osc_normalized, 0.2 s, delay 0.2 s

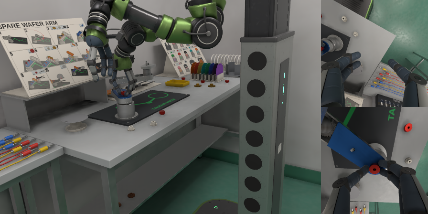R 371 249 112, -1 -1 -100, -99 -17 1, 21, tips 0 -20 145, 12 18 146, -12 18 146. L 263 459 230, 0 0 -100, -36 93 0, 62, tips 0 40 146, 12 -39 146, -12 -39 147. Base. Camera -429 1112 403, 56 -77 -30, -82 -57 -6

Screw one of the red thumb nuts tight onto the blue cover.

[-0.001, 0.004, 0.005, -0.003, -0.007, 0.181, 0.70, 0.000, 0.000, 0.000, 0.000, 0.000, 0.000, 0.000, 0.000, 0.000, 0.000, 0.000, 0.000, 0.000, 0.000, 0.000, 0.01, 0.000, 0.000, 0.000, 0.000, 0.000, 0.000, 0.000, 0.000, 0.000, 0.000, 0.000, 0.000]
